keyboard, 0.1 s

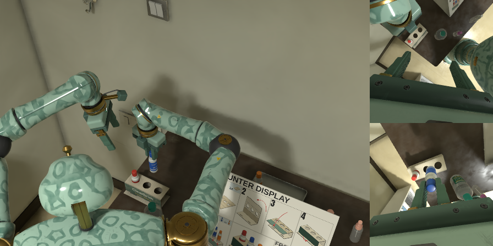R -176 1421 1185, 0 100 0, 78 0 -63, 19. L -270 1207 1087, 26 97 -1, -4 0 -100, 84. Base. Camera 1650, -3 73 68, 100 4 0

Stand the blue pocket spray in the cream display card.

R> a6 f15 x10
